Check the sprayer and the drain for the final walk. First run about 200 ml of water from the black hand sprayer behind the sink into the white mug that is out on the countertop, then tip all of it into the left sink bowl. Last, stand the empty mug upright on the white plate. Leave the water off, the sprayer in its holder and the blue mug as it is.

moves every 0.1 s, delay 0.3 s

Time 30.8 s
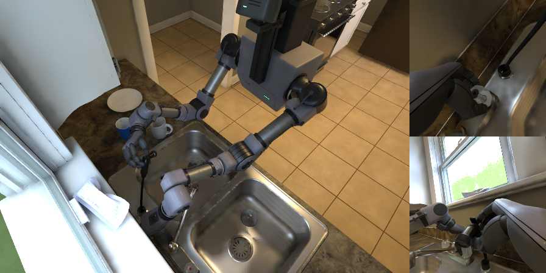C552 R447692369551543425453442434026t513528624i522568626m505569625r488561621l469562610e496715462 L458726318500600500595500531036t515480624i523428626m505428626r488435622l468435609e539694376

R499501539496490515500
R499501539496490515500
R500502540495490515500
R500502540495490515500t510541480i498472489
R500501540495490515500
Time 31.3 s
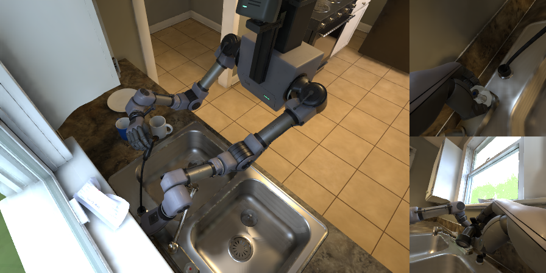C552 R447693388550551430481427434026t513528624i522568626m505569625r488561621l469562610e487717481 L458726318500600500595500531036t515480624i523428626m505428626r488435622l468435609e539694376

R499501540496490515500
R500501539496490515500
R500503535496491514500
R500506530496492512500
R500510522498494508500
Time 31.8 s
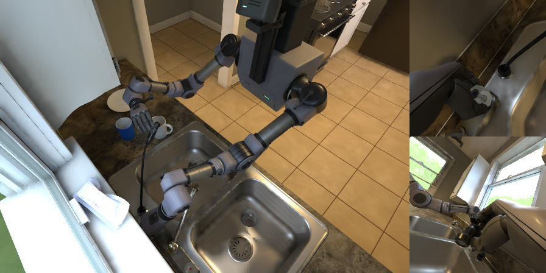C552 R448695410547559434515421440026t514527624i522568626m505568625r488561621l469562610e479714501 L458726318500600500595500531036t515480624i523428626m505428626r488435622l468435609e539694376

R499514510499497504500
R499513503
hold
hold
hold
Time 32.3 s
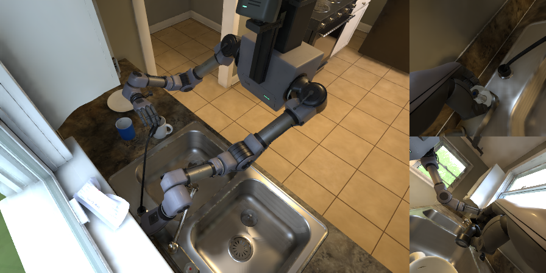C552 R448700423544563436536422448026t514527624i522568626m505568625r488561621l469562610e477711511 L458726318500600500595500531036t515480624i523428626m505428626r488435622l468435609e539694376

hold
hold
hold
R498499501
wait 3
L499500499500482500500
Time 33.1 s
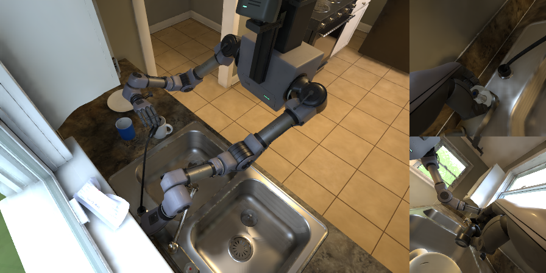C552 R448701423544563436536423448026t514527624i522568626m505568625r488561621l469562610e477711511 L458726318500600500595500531036t515480624i523428626m505428626r488435622l468435609e539694376

L499500499500465500500
L499500499499457500500t508457482
L499500500499456500500t512458482
L498500500499456500500t516458483i498525491
L499499500499458500500
L499499500499473500500t519458483
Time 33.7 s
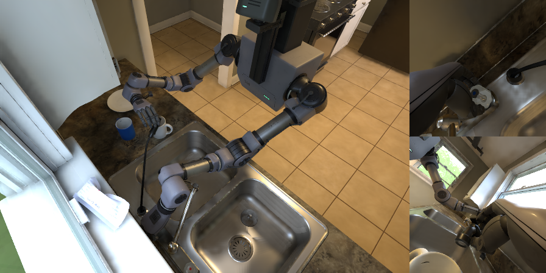C552 R448701423544563436536423448026t514527624i522568626m505568625r488561621l469562610e477711511 L458726318500600501575499566033t507478623i523429625m505430625r488435622l468435609e537695382

hold
Lt520457482
hold
R499499500
hold
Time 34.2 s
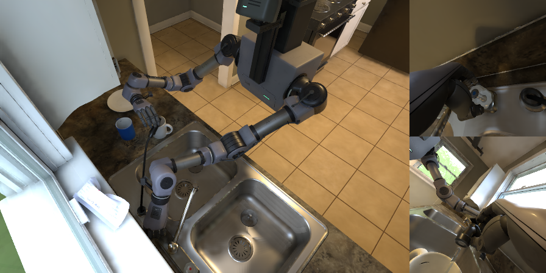C552 R448701423544563436536423448026t514527624i522568626m505568625r488561621l469562610e477711511 L458726318500600500530500595033t508478623i523430625m505430625r488435622l468435609e532689386

hold
Lt518457481
hold
hold
hold
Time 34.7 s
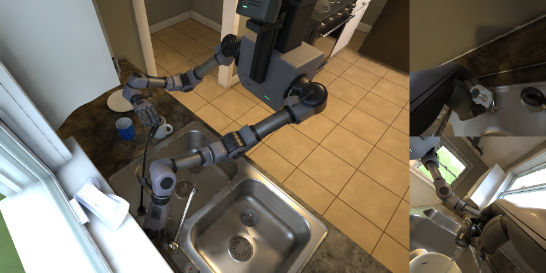C552 R448701423544563436536423448026t515527624i522568626m505568625r488561621l469562610e477711511 L458726318501600500530500595034t510479624i523429625m505430625r488435622l468435609e532689386

hold
hold
hold
hold
Rt509541481
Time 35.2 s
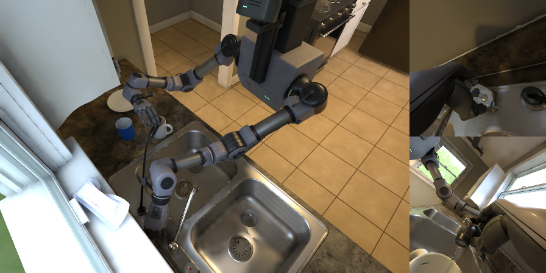C552 R448701423544563436536423448026t515527624i522568626m505568625r488561621l469562610e477711511 L458726318501600500530500595034t513479624i523429625m505431625r488435622l468435609e533689386

Lt516456481i498526491
hold
hold
hold
hold
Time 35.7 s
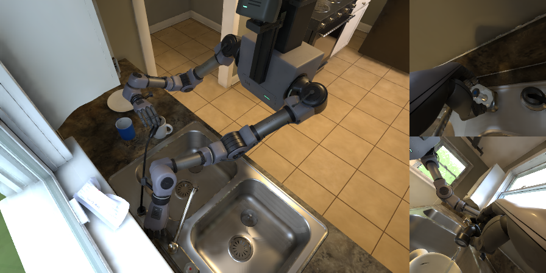C552 R448701423544563436536423448026t515527624i522568626m505568625r488561621l469562610e477711511 L458726318501600500530500595034t513479624i523429625m505431625r488435622l468435609e533689386

hold
hold
hold
hold
hold
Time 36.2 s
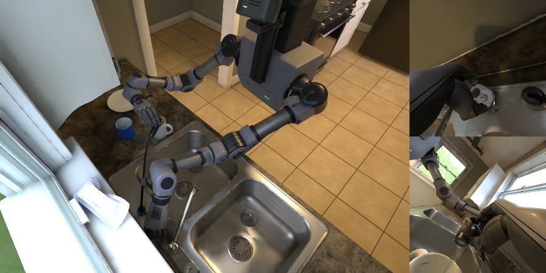C552 R448701423544563436536422448026t516527624i522568626m505568625r488561621l469562610e477711511 L459726318501600500530500595034t515479624i523429625m505431625r488435622l468435609e533689386

hold
hold
hold
hold
hold
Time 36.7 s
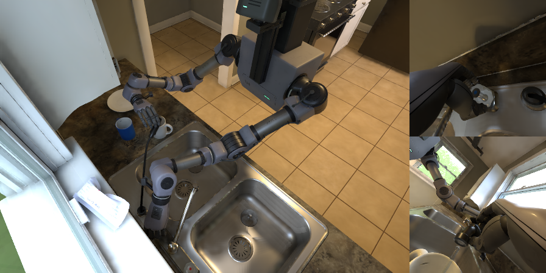C552 R448701423544563436536422448026t516527624i522568626m505568625r488561621l469562610e477711511 L459726318501600500530500595034t515479624i523429625m505431625r488435622l468435609e533689386

hold
hold
hold
hold
hold
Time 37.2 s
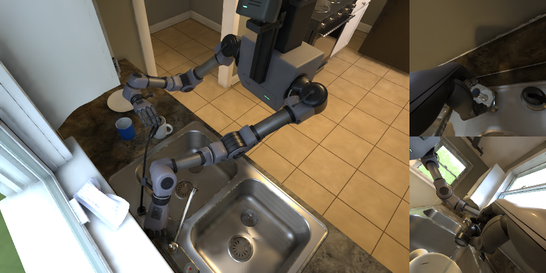C552 R448701423544563436536422448026t516527624i522568626m505568625r488561621l469562610e477711511 L459726318501600500530500595034t515479624i523429625m505431625r488435622l468435609e533689386

hold
hold
hold
hold
hold
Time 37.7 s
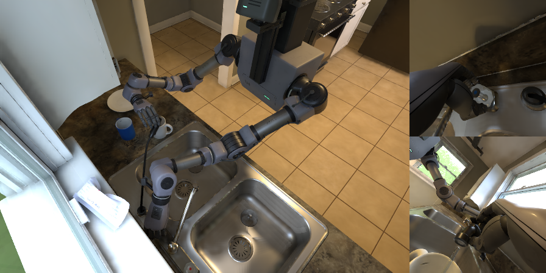C552 R448701423544563436536422448026t516527624i522568626m505568625r488561621l469562610e477711511 L459726318501600500530500595034t515479624i523429625m505431625r488435622l468435609e533689386

Rt507541481
hold
hold
hold
hold
